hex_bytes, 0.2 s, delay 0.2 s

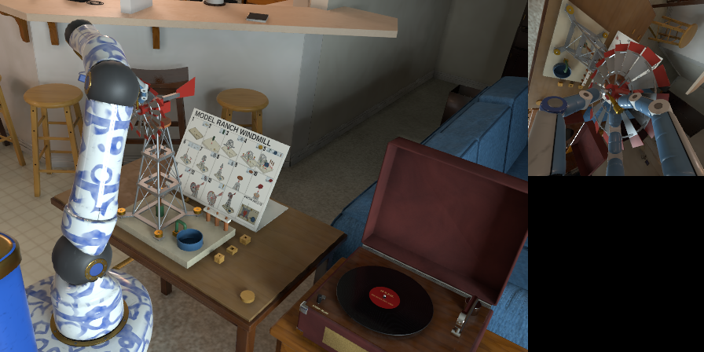R -306 549 1296, 36 80 49, 46 -60 65, 25, tips 0 -35 147, 12 6 143, -12 5 143. Base. Camera 1009, 4 51 86, 100 -8 0

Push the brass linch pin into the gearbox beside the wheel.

7FF7E5826800800800ED2800800800800800800800800800800800800
